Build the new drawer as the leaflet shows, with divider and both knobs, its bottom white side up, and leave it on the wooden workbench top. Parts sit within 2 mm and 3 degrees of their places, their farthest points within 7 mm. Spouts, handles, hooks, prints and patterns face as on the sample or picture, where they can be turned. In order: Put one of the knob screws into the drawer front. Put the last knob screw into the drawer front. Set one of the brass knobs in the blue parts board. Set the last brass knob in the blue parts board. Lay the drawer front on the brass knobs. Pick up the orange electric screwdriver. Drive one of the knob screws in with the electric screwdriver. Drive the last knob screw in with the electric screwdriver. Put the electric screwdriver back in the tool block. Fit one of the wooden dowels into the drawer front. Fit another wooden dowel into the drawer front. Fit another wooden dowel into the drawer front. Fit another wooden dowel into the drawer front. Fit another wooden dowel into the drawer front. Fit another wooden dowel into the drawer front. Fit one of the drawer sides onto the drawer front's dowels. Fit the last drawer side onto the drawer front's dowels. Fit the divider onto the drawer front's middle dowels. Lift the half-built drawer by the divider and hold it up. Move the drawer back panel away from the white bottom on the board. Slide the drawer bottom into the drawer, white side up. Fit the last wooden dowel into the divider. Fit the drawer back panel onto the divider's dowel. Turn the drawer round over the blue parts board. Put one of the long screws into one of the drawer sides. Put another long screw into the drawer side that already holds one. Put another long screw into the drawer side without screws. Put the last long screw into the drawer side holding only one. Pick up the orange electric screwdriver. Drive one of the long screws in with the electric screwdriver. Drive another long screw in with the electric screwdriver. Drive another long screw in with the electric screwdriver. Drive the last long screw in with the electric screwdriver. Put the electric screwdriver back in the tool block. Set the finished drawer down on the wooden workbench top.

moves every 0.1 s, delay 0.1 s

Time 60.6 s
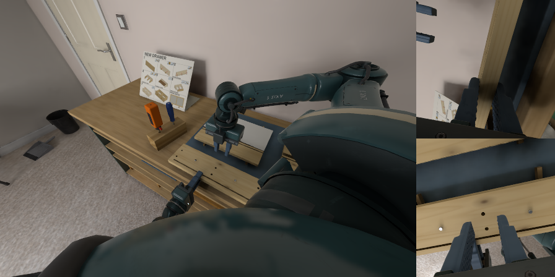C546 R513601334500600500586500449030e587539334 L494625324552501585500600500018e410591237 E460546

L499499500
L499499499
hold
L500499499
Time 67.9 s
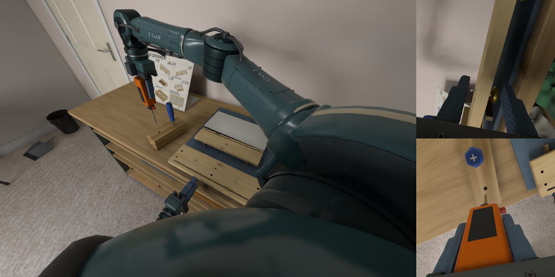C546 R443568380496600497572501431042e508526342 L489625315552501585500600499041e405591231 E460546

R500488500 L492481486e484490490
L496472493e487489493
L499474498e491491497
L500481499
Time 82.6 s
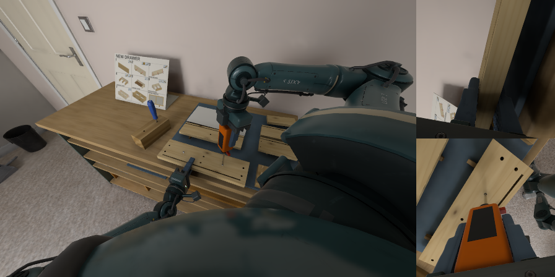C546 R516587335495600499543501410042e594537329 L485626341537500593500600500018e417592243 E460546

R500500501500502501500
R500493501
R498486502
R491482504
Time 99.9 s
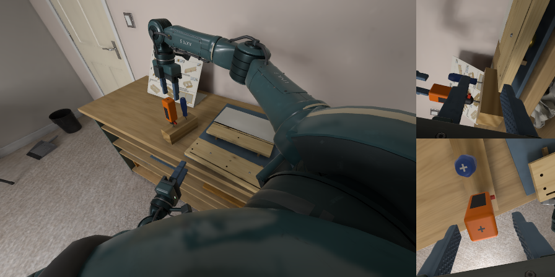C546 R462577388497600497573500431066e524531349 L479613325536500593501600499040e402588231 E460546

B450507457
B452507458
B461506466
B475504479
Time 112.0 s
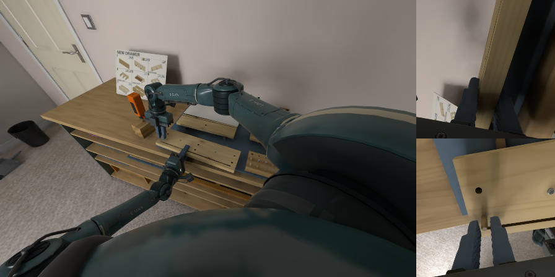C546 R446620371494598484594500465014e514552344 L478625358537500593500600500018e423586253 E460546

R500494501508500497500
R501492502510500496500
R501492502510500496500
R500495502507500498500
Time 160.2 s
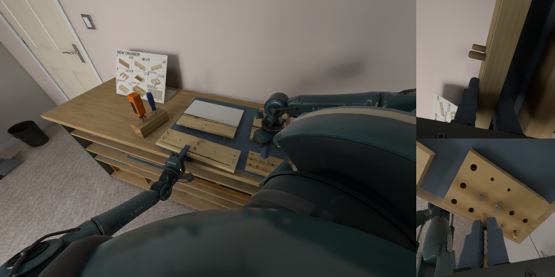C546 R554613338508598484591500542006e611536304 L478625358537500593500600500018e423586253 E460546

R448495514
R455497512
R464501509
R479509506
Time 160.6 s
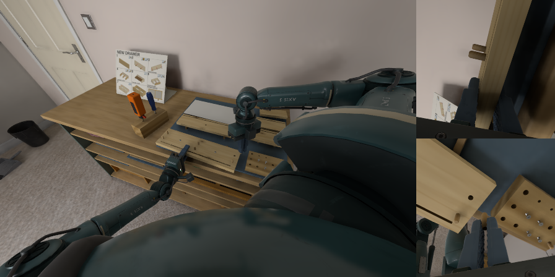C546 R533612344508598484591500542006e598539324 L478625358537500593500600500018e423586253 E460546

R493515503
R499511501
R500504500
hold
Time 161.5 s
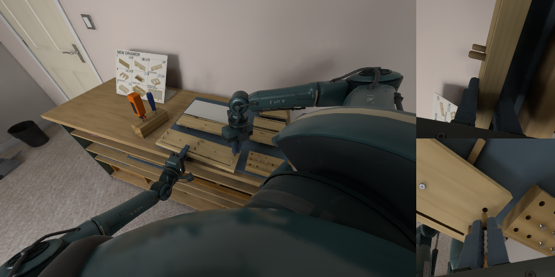C546 R530616345507598484591500542006e593540329 L478625358537500593500600500018e423586253 E460546

R500505503
R500506501
R501506499
R501507499
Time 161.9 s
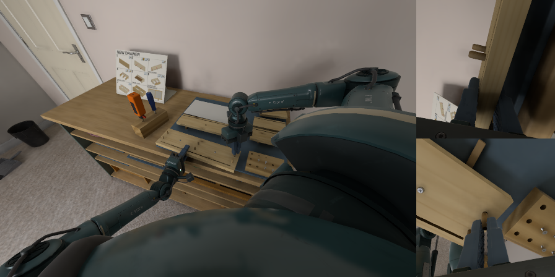C546 R530618345507598484591500542006e593540329 L478625358537500593500600500018e423586253 E460546

R500508500
R500506500
hold
hold
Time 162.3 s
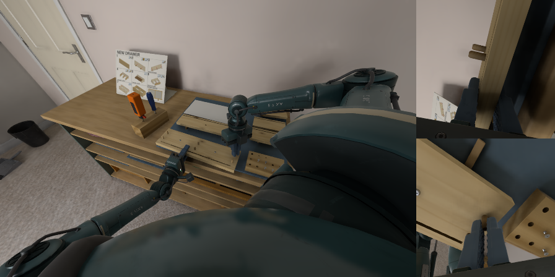C546 R530620345507598484591500542006e592541330 L478625359537500593500600500018e423586253 E460546

R500502500500500500510
R500502500500500500508
hold
hold
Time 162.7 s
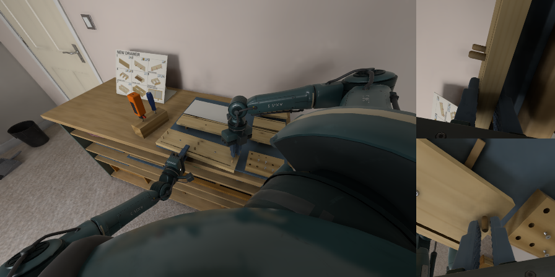C546 R530621345507598484591500542014e592541330 L478625358537500593500600500018e423586253 E460546

R500497501502500501500
R499493502506500503500
R499490502510500505500
R499490502511500505500
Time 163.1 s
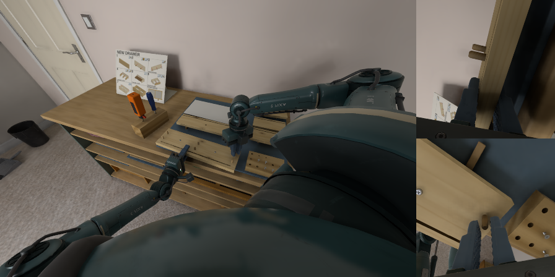C546 R530619345504599490591500542014e594540328 L478625358537500593500600500018e423586253 E460546

R499492502508500504500
hold
hold
hold
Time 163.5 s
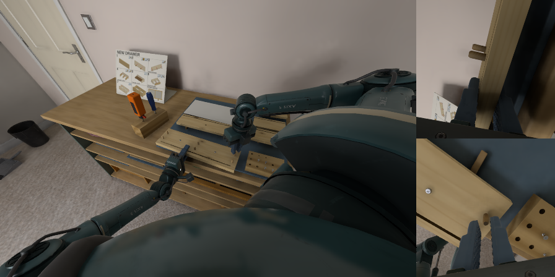C546 R529616346500600500591500542014e598539324 L478625358537500593500600500018e423586253 E460546

R500500500500500500486
hold
hold
hold
R500502500
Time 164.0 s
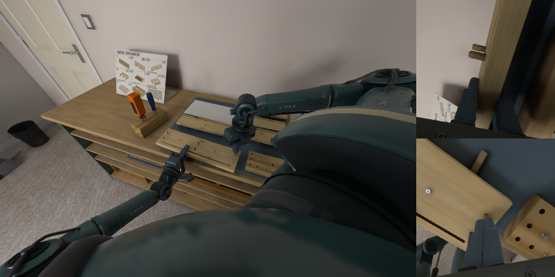C546 R529616346500600500591500542000e598539324 L478625358537500593500600500018e423586253 E460546

R500505500
R500507500
R501508500
R501509499499500499500
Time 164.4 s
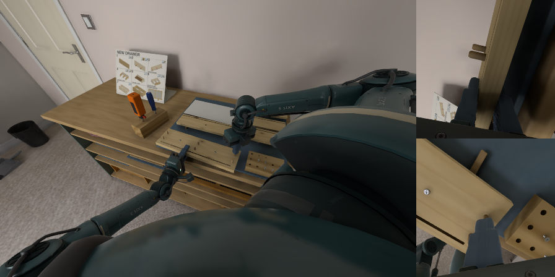C546 R529617346500600500591500542000e598539325 L478625359537500593500600500018e423586253 E460546

R501511499
R502512498
R502513498
R502514498
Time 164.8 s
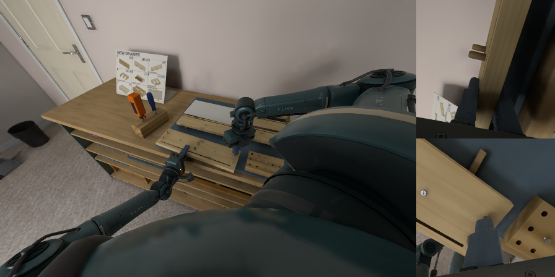C546 R530619346500600500591500542000e597539326 L478625359537500593499600500018e423586253 E460546

hold
R501514499
hold
hold
R501504499
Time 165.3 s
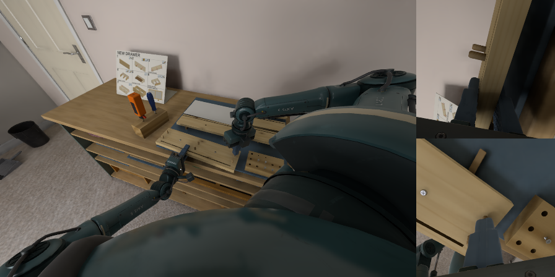C546 R530619346500600501591499542000e597539326 L478625359537500593498600501018e423586254 E460546

R500495500499501500540
R502487503500504499540
R502481506503507498540
R505488509504511496540
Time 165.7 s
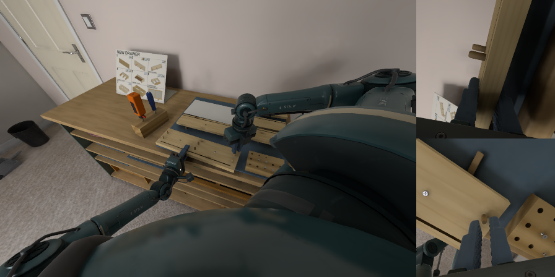C546 R530615347501600501592499538016e598539324 L478625359537500593500600500018e423586253 E460546

R508496512505515495540
R509500513505517495540
R509501513506518495540
R509501513506518495540
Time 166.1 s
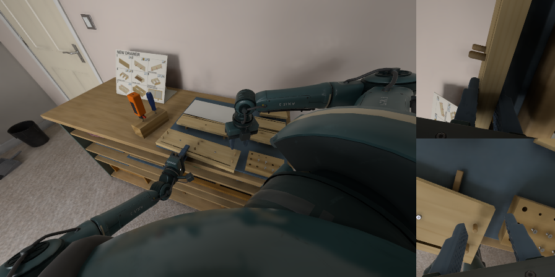C546 R533613351509599507598490516052e598539325 L478625358537500593500600500018e423586253 E460546

R509500512506517494538
R509500512506517494500
R509500512505517495500
R510500512505517495500
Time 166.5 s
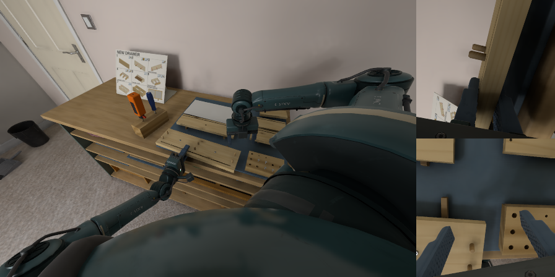C546 R537613357520597512598482489088e596539327 L478625358537500593500600500018e423586253 E460546

R510501512506518494500
R510501512506518494500e493499508
R509500512506517495500e492498508
R509499511506517495500e492500508
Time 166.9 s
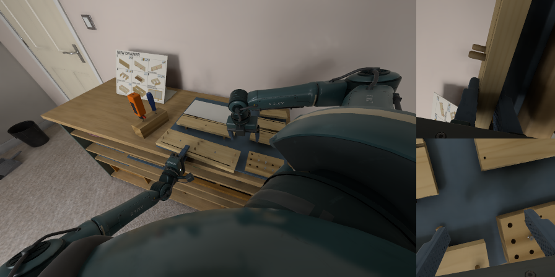C546 R542613362531594514589476462095e593540329 L478626358537500593500600500018e423587253 E460546

R509500511506517494500e492502507
R509500511505517495500e491501508
R510500511505517495500
R510500511506517495500
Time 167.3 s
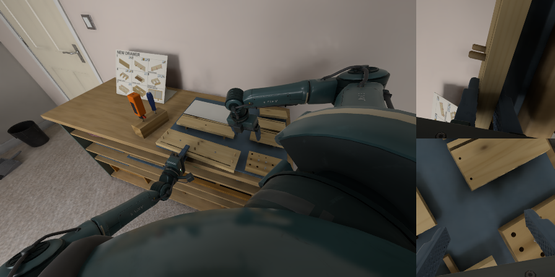C546 R546613366542590512574474438095e589540332 L478625358537500593500600500018e423586253 E460546

R509500511506517494500
R509500511506518494500
R509500510505518495500
R509500510505517495500
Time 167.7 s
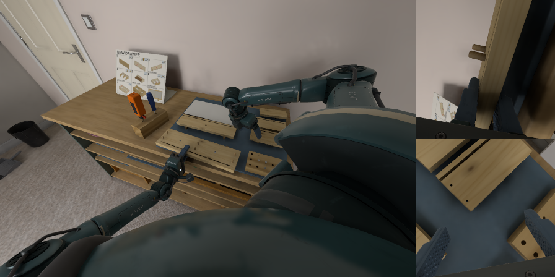C546 R550613371552585507553475419095e586541335 L478625358537500593500600500018e423586253 E460546

R509500510506517494500
R508500510506517495500
R508499510506517495500
R508500510505517495500
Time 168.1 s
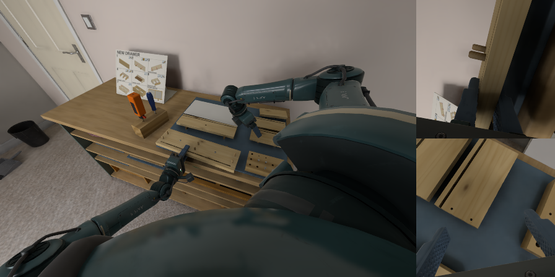C546 R554612375559581500528479406095e582542338 L478625358537500593500600500018e423586253 E460546

R508500510505517494500
R508500510506517494500
R508500510506517495500
R508500510506517495500
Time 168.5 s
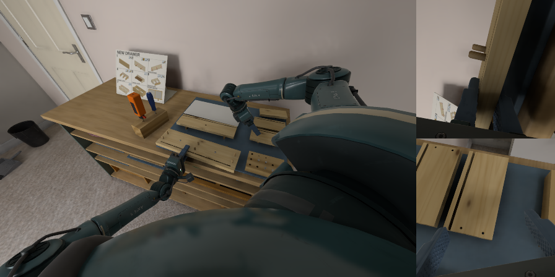C546 R558612379565576490501486401095e577543340 L478625358537500593500600500018e423586253 E460546

R508500509506517495500
R508500509505517495500
R507500509505515495500e487500506
R505500507504512496500
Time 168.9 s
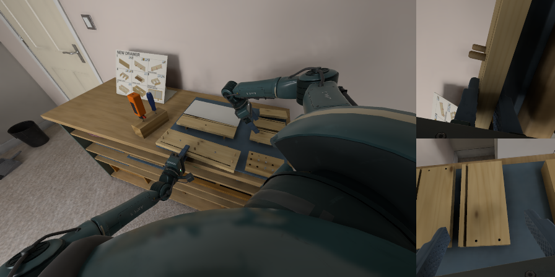C546 R561612383566572479474495403095e572544343 L478625358537500593500600500018e423586253 E460546

R503500505503508497500
R502501502501504499500
hold
R500500500
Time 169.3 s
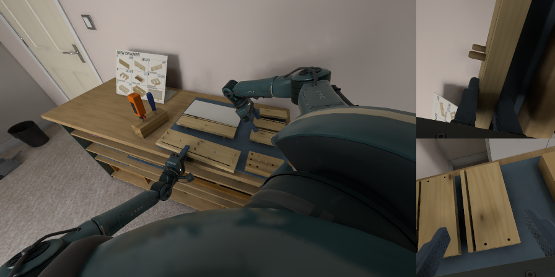C546 R562612385566571475464500407095e569545344 L478625358537500593500600500018e423586253 E460546

hold
R501500500
R507503498
R515506495
R525509491
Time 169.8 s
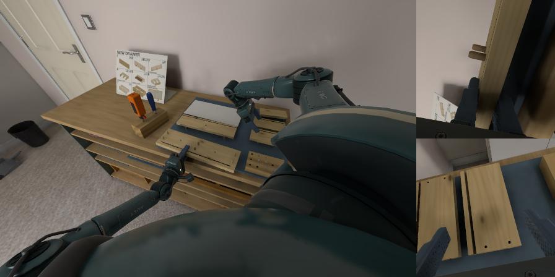C546 R565613384566571475465500406095e570544344 L478625358537500593500600500018e424586253 E460546

R532511488
R536511487500500499500
R536512487
R533512488
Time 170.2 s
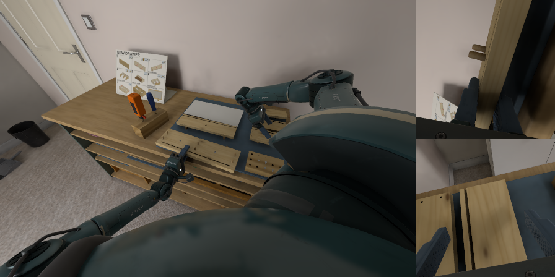C546 R579617379567570475465500406095e579544339 L478625358537500593500600500018e423586253 E460546

R529512489
R519513493501500500500
R509514497
R502514499
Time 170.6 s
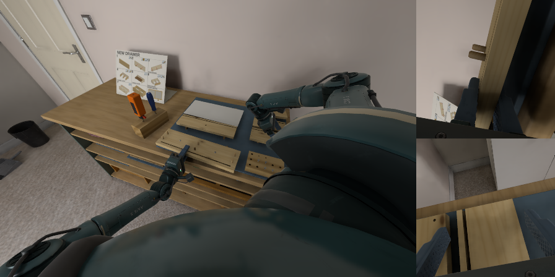C546 R589623375567570476465501406095e586544334 L478625358537500593500600500018e423586253 E460546

R500514500
R500514500
R500513500
R499508500
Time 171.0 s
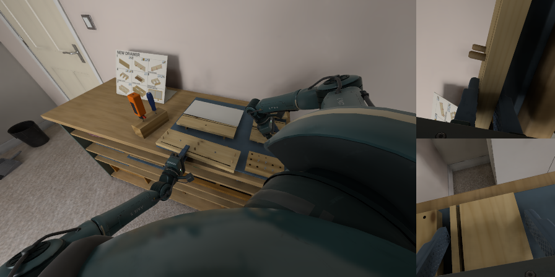C546 R590629374567570476465501406095e584546335 L478625358537500593500600500018e423586253 E460546

hold
hold
R500500501499500500460
R500500501499500500460
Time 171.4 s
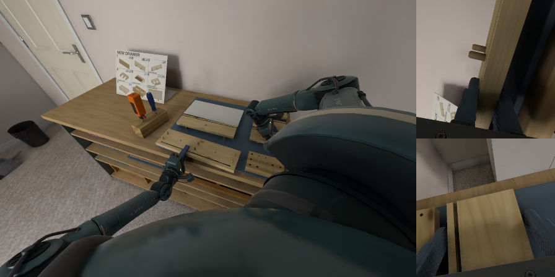C546 R589630374567570476465501406094e584547336 L478625358537500593500600500018e423586253 E460546

R500500500500500500460
R500501500500500500490
R500501500500500500490
R500501500500500500490
hold
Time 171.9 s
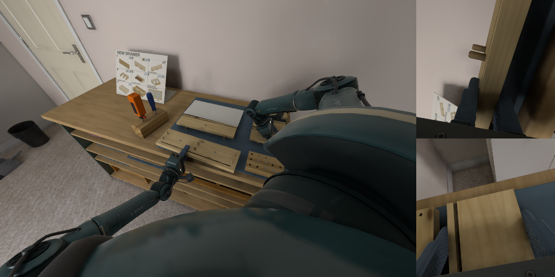C546 R589630375567570475465500406085e583547336 L478625358537500593500600500018e424586253 E460546

hold
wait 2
R500492500 L500501500499499500522
R500483501
R501471501
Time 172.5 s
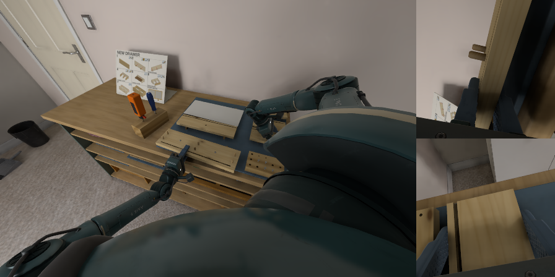C546 R589629374567570475465500406085e584546336 L478626358537500593500600500021e423587252 E460546

R501463503 L499499499
R503461509 L497499494
R506462516 L495500488
R508465524 L492500481
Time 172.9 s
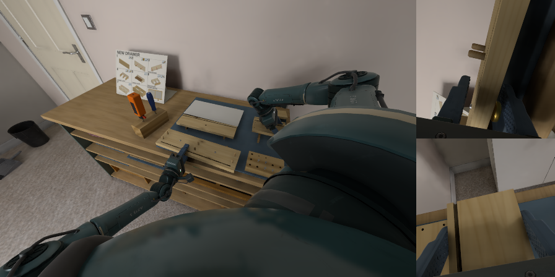C546 R590615376567570475465500406085e589542333 L478626357536501593500600499040e422587251 E460546

R510470528 L491499476
R508478523 L490496475
R506486517 L491491477501501500500
R503493508 L495481484
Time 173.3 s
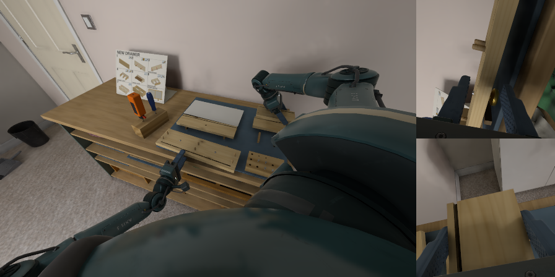C546 R594602386567570474464500407085e586541335 L474625348536501593500600499040e414589243 E460546

R501498503 L498472492e483491493
L500474498
L500481500
L500490500
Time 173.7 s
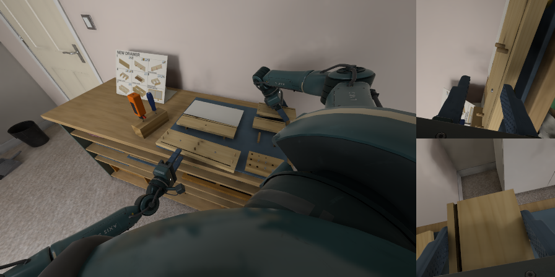C546 R595600389567570475465500406085e585541335 L472616343537501593500600499040e406586240 E460546

hold
L500500500
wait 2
B499497502
B497492505
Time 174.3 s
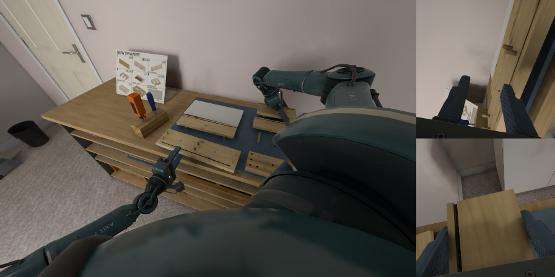C546 R595600388567570475465500406085e585541335 L472613343536500593500600500040e405585239 E460546

B494485508
B491480510
B489475513
B488471516
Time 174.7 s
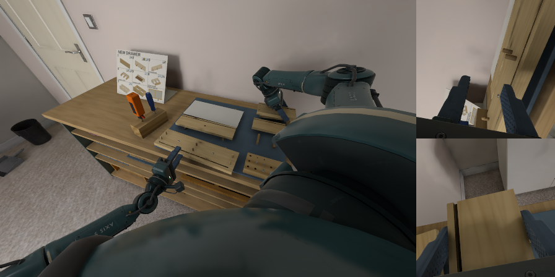C546 R595600388567570475465500406085e585541335 L472613343537500593500600500040e406585239 E460546

B486467518
B485466519
B485464519
B485464519
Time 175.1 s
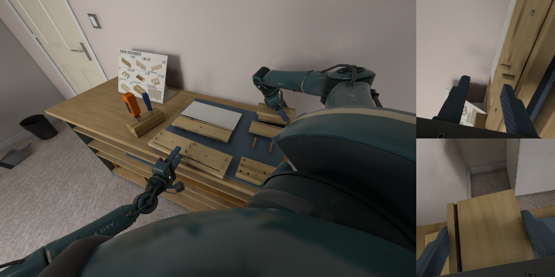C546 R595600388567570475465500406085e585541335 L472613343537500593500600500040e405585239 E460546

B485465519
B486467518
B487470516
B489474514
